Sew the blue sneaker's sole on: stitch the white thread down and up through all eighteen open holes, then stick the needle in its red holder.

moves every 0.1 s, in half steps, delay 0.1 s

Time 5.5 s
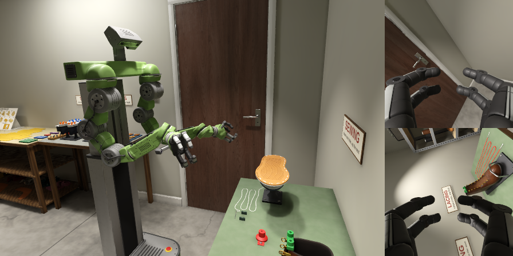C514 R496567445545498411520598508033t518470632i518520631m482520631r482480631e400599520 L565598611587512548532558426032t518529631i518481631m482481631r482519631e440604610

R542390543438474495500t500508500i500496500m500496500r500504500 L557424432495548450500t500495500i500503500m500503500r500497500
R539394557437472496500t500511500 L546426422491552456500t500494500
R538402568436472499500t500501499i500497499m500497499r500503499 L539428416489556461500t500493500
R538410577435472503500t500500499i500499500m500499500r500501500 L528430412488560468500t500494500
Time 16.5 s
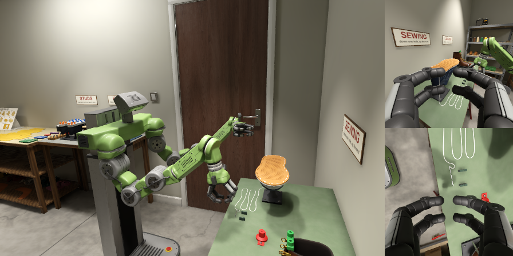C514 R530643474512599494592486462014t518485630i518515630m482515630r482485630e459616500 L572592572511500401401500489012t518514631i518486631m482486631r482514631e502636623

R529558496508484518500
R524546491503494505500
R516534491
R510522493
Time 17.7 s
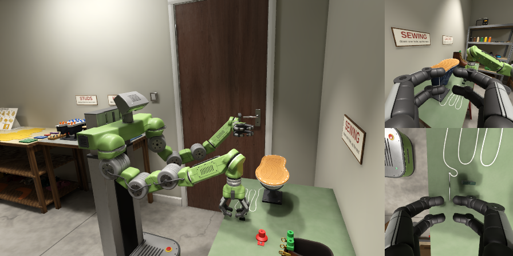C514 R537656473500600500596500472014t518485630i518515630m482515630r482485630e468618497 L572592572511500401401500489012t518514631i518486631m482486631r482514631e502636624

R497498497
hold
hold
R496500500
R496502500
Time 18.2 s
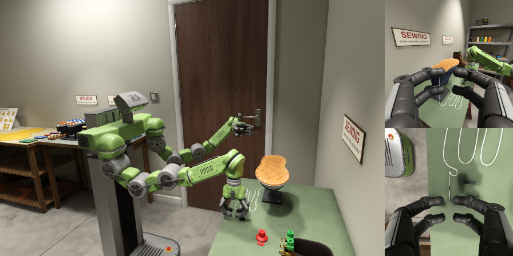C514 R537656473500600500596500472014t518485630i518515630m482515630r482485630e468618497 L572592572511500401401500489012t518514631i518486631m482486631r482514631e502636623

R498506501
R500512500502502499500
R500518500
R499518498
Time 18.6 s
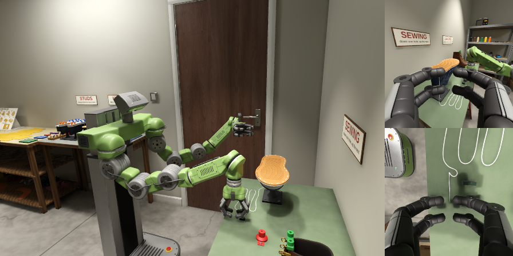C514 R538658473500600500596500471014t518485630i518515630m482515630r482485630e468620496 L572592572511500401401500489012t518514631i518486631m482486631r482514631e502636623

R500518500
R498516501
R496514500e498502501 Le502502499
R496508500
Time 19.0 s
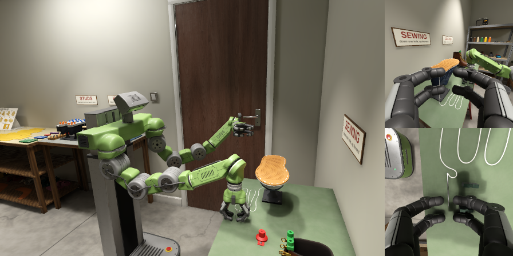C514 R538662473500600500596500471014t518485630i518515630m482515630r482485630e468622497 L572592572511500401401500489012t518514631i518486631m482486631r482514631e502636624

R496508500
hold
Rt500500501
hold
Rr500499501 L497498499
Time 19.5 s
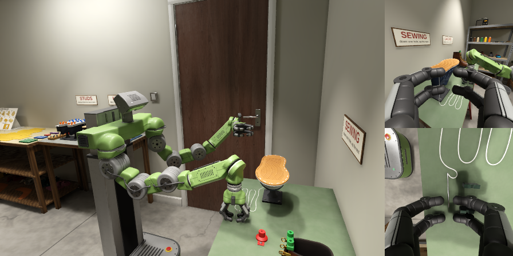C514 R538662473501600500596500471014t518485630i518515630m482515630r482485630e468622497 L572592572511500401401500489012t518514631i518486631m482486631r482514631e502636623

hold
R497506499
R497504499t500501501m500501501
Ri500501501
R496502500t500503501i500498501m500498501r500502501
Rt500505500i500495500m500496500r500504500
Rm500495500r500505500
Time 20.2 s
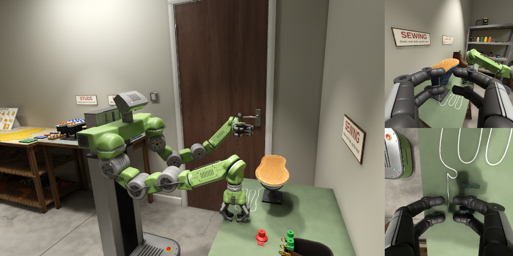C514 R538662473500600500596500471011t518487631i518514631m482514631r482486631e468621497 L572592572511500401401500489012t518514631i518486631m482486631r482514631e502636624

Rt500504500i500495500m500495500r500505500
R497502499t500503500i500495500m500495500r500505500
Rt500503500i500495500m500495500r500505500
Rt500504500i500496500m500495500r500505500
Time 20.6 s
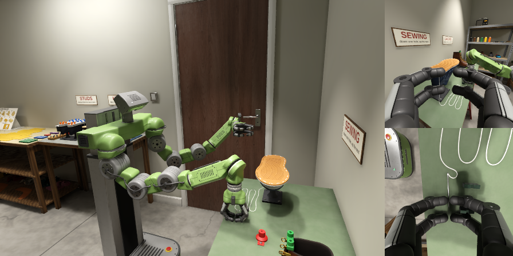C514 R538662473500600500596500471000t518492630i518508630m482508630r482492630e468621497 L572592572511500401401500489012t518514631i518486631m482486631r482514631e502636624

Rt500499500i500499500m500499500r500501500
Rt500502498i500495497m500496497r500504497
Rt500503498i500494497m500494497r500506497
hold
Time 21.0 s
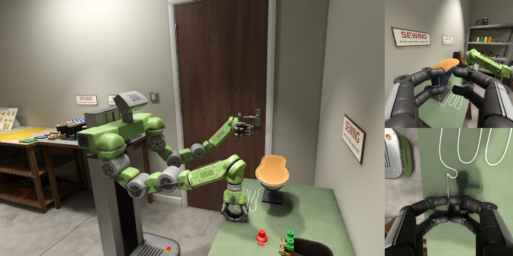C514 R538662473500600500596500471000t518493630i518506630m482506630r482494630e468621497 L572592572511500401401500489012t518514631i518486631m482486631r482514631e502636624

R496498500
R496496500
R497488499
R497480499
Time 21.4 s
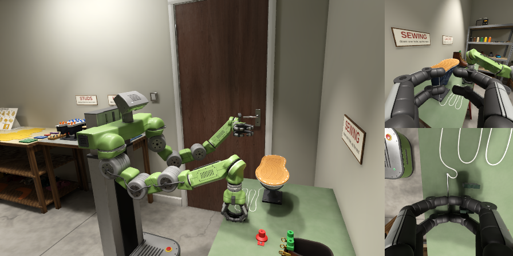C514 R538662473500600500596500471000t518493631i518506631m482506630r482494630e468620497 L572592572511500401401500489012t518514631i518486631m482486631r482514631e502636624

R496478500
R495476503499502498500
R493466508497504495500
R490454516496506491500
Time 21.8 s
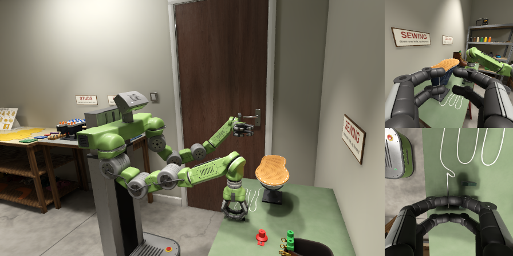C514 R538656473501600500595499470000t518493631i518506631m482506630r482494630e467617497 L572592572511500401401500489012t518514631i518486631m482486631r482514631e502636624

R486438526494510483500
R485426535491514476500
R493428552490524469500e469518538 Le502498499
R507436567493538461500
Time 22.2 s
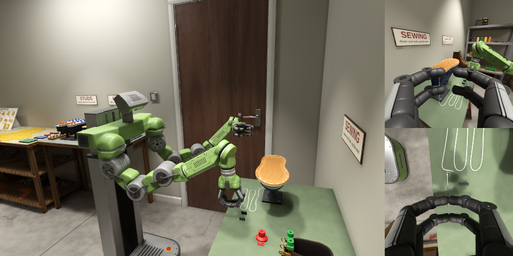C514 R536641481519598492589479460000t518493631i518506631m482506630r482494630e459618504 L572592572511500401401500489012t518514631i518486631m482486631r482514631e502636624

R528446584497550451500
R542452595501558440500
R547460602507560433500 L497498497
R550462605511558429500 L496498495
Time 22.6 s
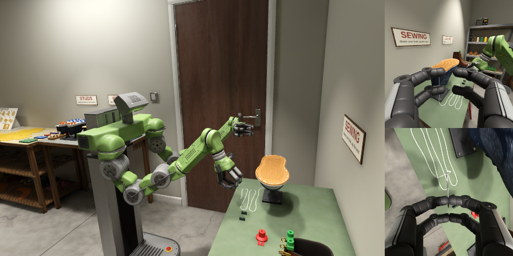C514 R544631498547586480557453433000t518493631i518506631m482506630r482494630e456630518 L572592572511500401401500489012t518514631i518486631m482486631r482514631e502636623

R553462606517554426500 L494498492
R552462604522550424500 L495498489
R552464604526542422500 L494500487
R554466603529536419500 L492500484
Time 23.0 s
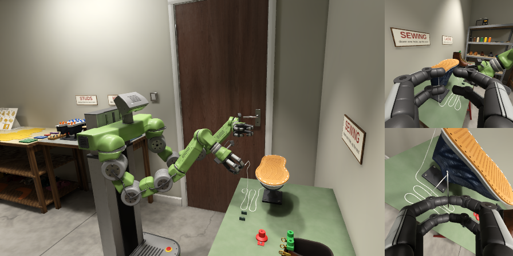C514 R556622520576555465497449414000t518493631i518506631m482506630r482494630e454642534 L571592571511500401401500489012t518514631i518486631m482486631r482514631e502636622

R554466603531528418500 L494500477
R553466601531522418500 L495498469
R545472585527512428500 L495498456
R534478564521504444500 L495498445
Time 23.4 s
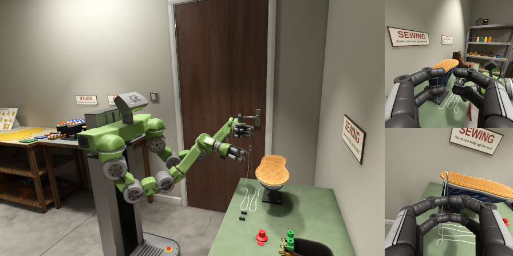C514 R568613542588515456458484411000t518493631i518506631m482506630r482494630e454649546 L571592565511500401401500489012t518514631i518486631m482486631r482514631e502637619

R518488536512502468500 L495498450
R508496514505500487500 L497498464
L496498482
hold
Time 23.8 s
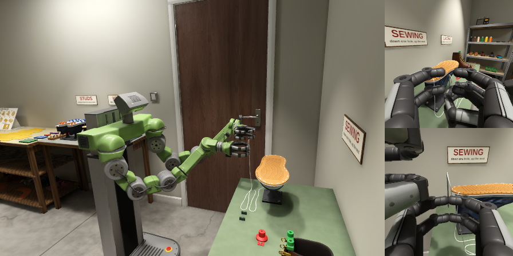C514 R572611549590501456456501410000t518493631i518506631m482506630r482494630e456650549 L571592556511500401401500489012t518514631i518486631m482486631r482514631e502638615

hold
hold
hold
hold
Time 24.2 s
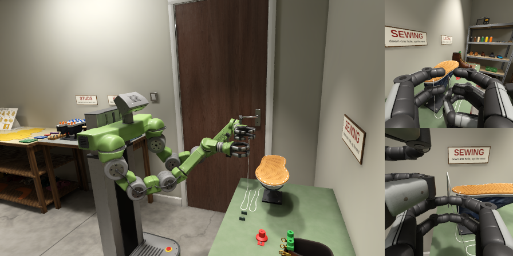C514 R572611549590501456456500410000t518493631i518506631m482506630r482494630e455650548 L571592556511500401401500489012t518514631i518486631m482486631r482514631e501638615

hold
hold
hold
hold
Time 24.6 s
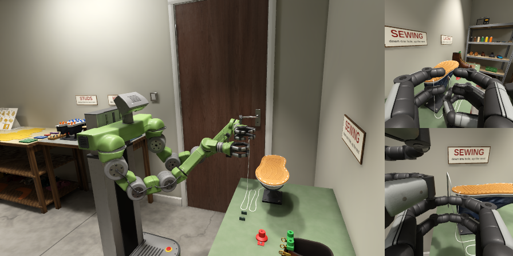C514 R572611549590501456456500410000t518493631i518506631m482506630r482494630e456650548 L571592556511500401401500489012t518514631i518486631m482486631r482514631e501638615

hold
hold
hold
hold
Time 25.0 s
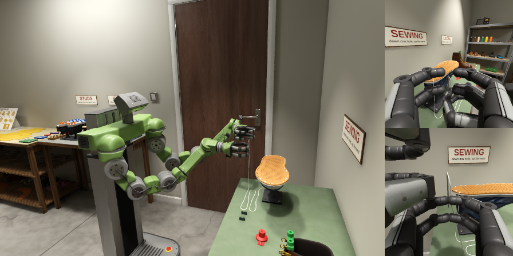C514 R572611549590501456456500410000t518493631i518506631m482506630r482494630e456650548 L571592556511500401401500489012t518514631i518486631m482486631r482514631e501638615

hold
hold
hold
L499500489
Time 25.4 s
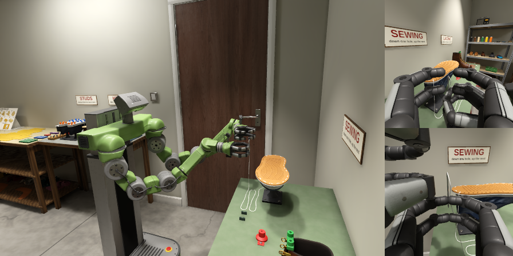C514 R572611549590501456456500410000t518493631i518506631m482506630r482494630e456650548 L571592556511500401401500489012t518514631i518486631m482486631r482514631e501638615

L499502478
L501504469
L501504464
L500500471
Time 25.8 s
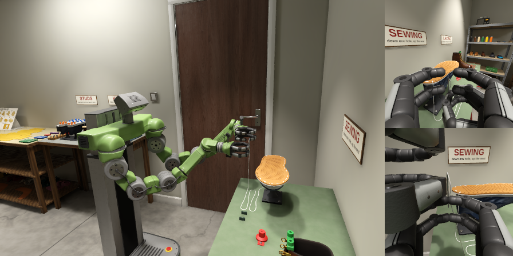C514 R572611549590501456456500410000t518493631i518506631m482506630r482494630e456650548 L571593550511500401401500489012t518514631i518486631m482486631r482514631e502638612

L498500481
L498498490
hold
hold
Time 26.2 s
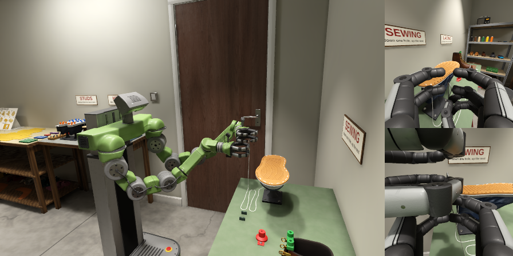C514 R572611549590501456456500410000t518493631i518506631m482506630r482494630e456650548 L572593548511500401401500489012t518514631i518486631m482486631r482514631e502638611

Lt500497500i500503500m500503500r500497500
Lt500495500i500505500m500505500r500495500
Lt500495500i500505500m500505500r500495500
Lt500496500i500505500m500505500r500495500
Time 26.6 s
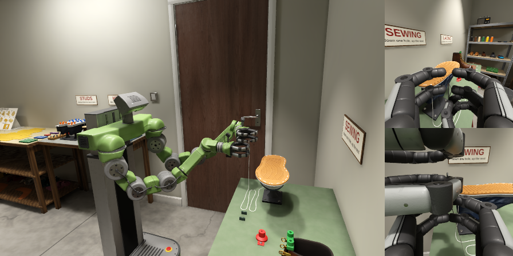C514 R572611549590501456456500410000t518493631i518506631m482506630r482494630e456650548 L572593548511500401401500489004t518510631i518490631m482490631r482510631e502638611

Lt500496500i500505500m500505500r500495500
Lt500496500i500505500m500505500r500495500
Lt500496500i500505500m500502500r500498500
L496498502t500495499i500506499m500500499r500500499
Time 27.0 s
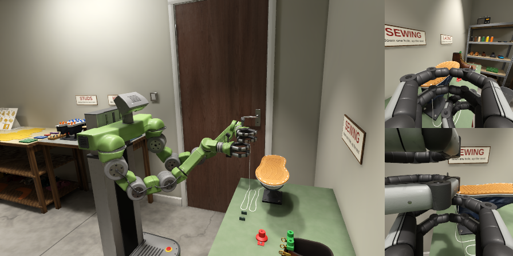C514 R572611549590501456456500410000t518493631i518506631m482506630r482494630e456650548 L572593548511500401401500489000t518506632i518494632m482493632r482507632e502638611

Lt500494499i500506499m500500499r500500499
L496498502t500498497i500504497m500503498r500497498
Rt500502499m500496498r500504498 Lt500496496i500508495m500507497r500493497
Rt500501499i500498499m500499499r500501499 Lt500495496
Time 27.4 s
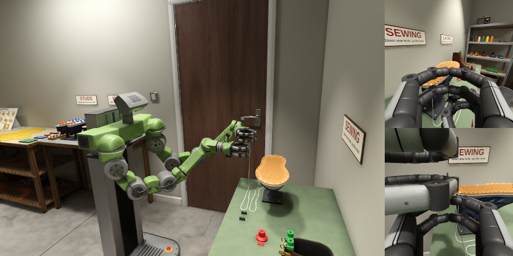C514 R572611549590501456456500410000t518493631i518506631m482506630r482494630e455650548 L572593548511500401401500489000t518506632i518494632m482493631r482507631e502639611

Rt500499500i500501500m500501500r500499500
Rt500498500i500502500m500501500r500499500 Li500508495m500507496r500493496
Rt500498500i500503500m500502500r500498500
Rt500494500i500507500m500506500r500494500
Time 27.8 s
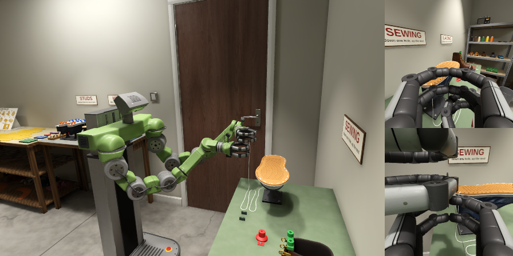C514 R572611549590501456456500410000t518492631i518507631m482508631r482493631e456650548 L572593548511500401401500489000t518506632i518494632m482494631r482506631e502639611

Ri500507500m500506500r500494500
Rr500495500
hold
hold
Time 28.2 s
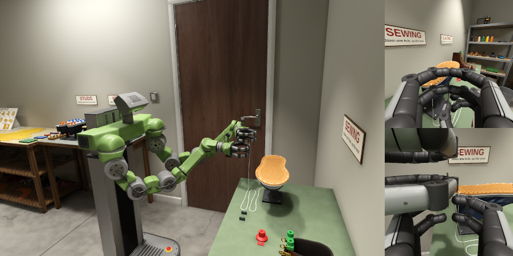C514 R572611549590501456456500410012t518486631i518514631m482513631r482486631e456650548 L572593548511500401401500489000t518506632i518494632m482494631r482506631e502639611

R496498500
R490498502
R480500505
R467504504 L498498501
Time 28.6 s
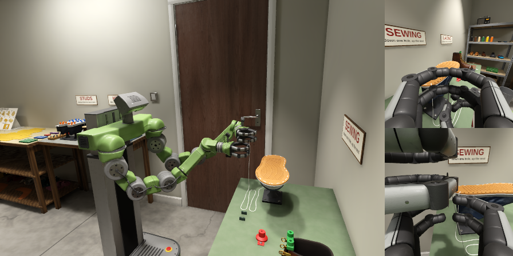C514 R571611549590501456456500410012t518486631i518514631m482514631r482486631e454651549 L572593548511500401401500489000t518506632i518494632m482494631r482506631e502639611

R455508498 L500496500
R455522474 L503494497
R461534449 L505494496
R479542426499502498500 L505494496
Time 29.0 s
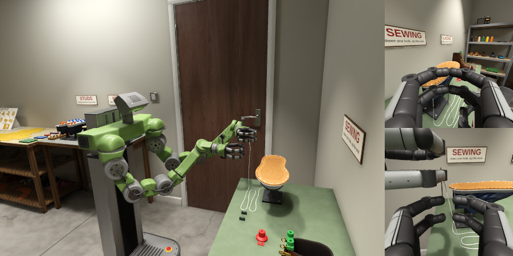C514 R563615546590501456456500410012t518486631i518514631m482514631r482486631e448659545 L572593548511500401401500489000t518506632i518494632m482494631r482506631e503637611

R500542414 L505494497
R534532421 L505494497
R562522434 L505494497
R580512450 L509494491
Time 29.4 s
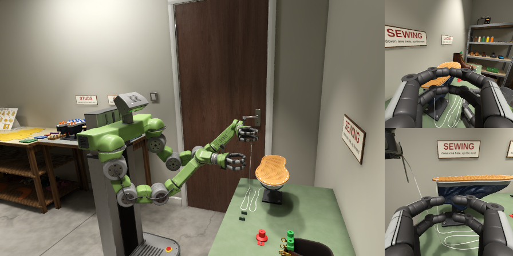C514 R568623528589500455455500411012t518486631i518514631m482514631r482486631e449662537 L574592548511500401401500489000t518506632i518494632m482494631r482506631e504636611

R584508463 L513496481
R572502485 L522496461
R555500505 L530496445
R535498515 L533496437
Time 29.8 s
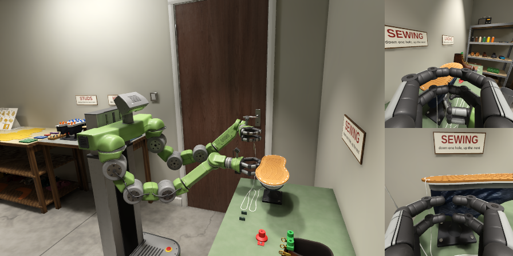C514 R583625524589500455455500411012t518486631i518514631m482514631r482486631e459655536 L579591542511500401401500489000t518506632i518494632m482494631r482506631e507632607

R519496518 L532498435
R508496512 L524500443
R501498506 L515502456
L507502472
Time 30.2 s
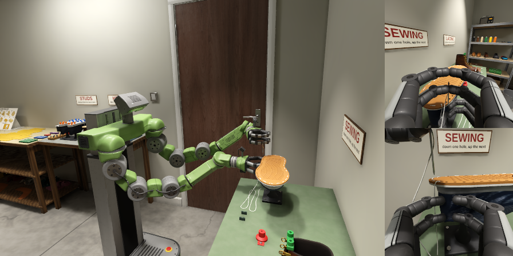C514 R588625526589500455455500411012t518486631i518514631m482514631r482486631e461653537 L585592529511500401401500489000t518506632i518494632m482494631r482506631e511626601

L502500486
L497500495
L497500497
hold
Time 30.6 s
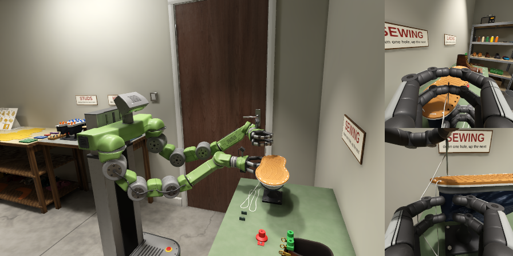C514 R588625527589500455455500411012t518486631i518514631m482514631r482486631e461653537 L586592527511500401401500489000t518506632i518494632m482494631r482506631e511626600

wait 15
L496500500
L496504500
L497512499
L497518499
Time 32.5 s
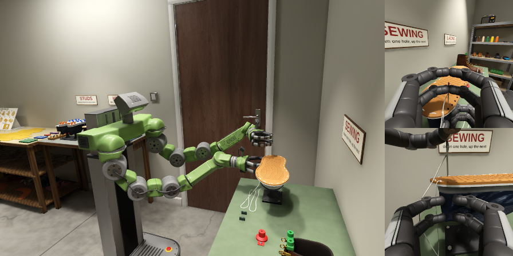C514 R588625527589500455455500411012t518486631i518514631m482514631r482486631e461653537 L586593527511500401401500489000t518506632i518494632m482494631r482506631e510627600

L497526499
L497532499
L497534499
L495536498
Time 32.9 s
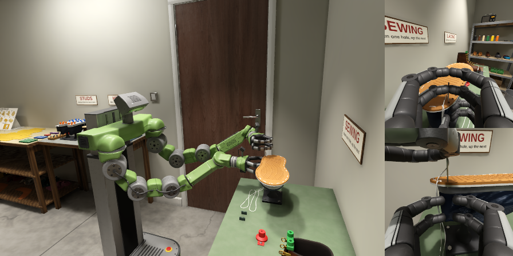C514 R588625527589500455455500411012t518486631i518514631m482514631r482486631e461653537 L587601527511500401401500489000t518506632i518494632m482494631r482506631e509632600

L495528498
L497518499
R497498499 L497506499
hold
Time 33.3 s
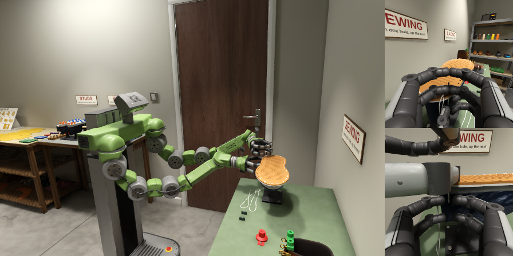C514 R588625527589500455455500411012t518486631i518514631m482514631r482486631e461653537 L587605527511500401401500489000t518506632i518494632m482494631r482506631e509635600

hold
hold
hold
hold
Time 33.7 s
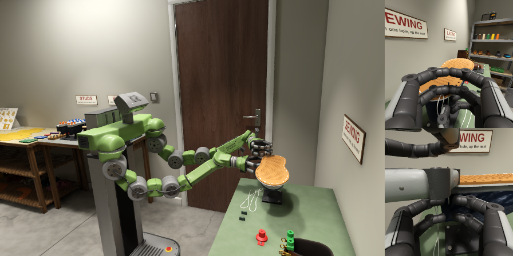C514 R588625527589500455455500411012t518486631i518514631m482514631r482486631e461653537 L586605526511500401401500489000t518506632i518494632m482494631r482506631e509635600

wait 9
Rt500502500i500499500m500498500r500501500
Rt500506500i500495500m500495500r500505500
Rm500495500
Rt500504500i500495500m500495500r500505500
Rt500503500i500495500m500495500r500505500
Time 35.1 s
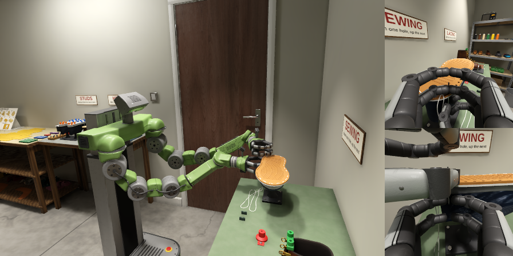C514 R588625527589500455455500411002t518492631i518510631m482509631r482491631e461653537 L586605526511500401401500489000t518506632i518494632m482494631r482506631e509634600

Rt500503500i500495500m500495500r500505500
Rt500500499i500498499m500498499r500502499
Rt500502498i500495497m500495497r500505497
R496498500i500495496m500495496r500505496
